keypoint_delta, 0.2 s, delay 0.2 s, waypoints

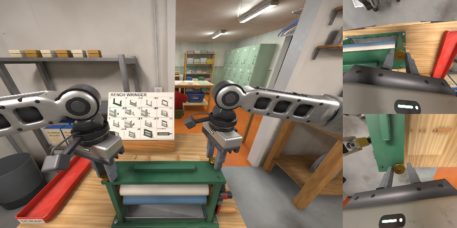R 134 281 268, 0 100 0, -22 0 98, 37. L -177 280 215, 0 100 0, -95 0 30, 29. Base. Head -13 25. Camera 536, 0 42 91, 100 0 0

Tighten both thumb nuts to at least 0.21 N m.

R500499500536501528462501472 L499499500501500519502500483 B500500500 E498500
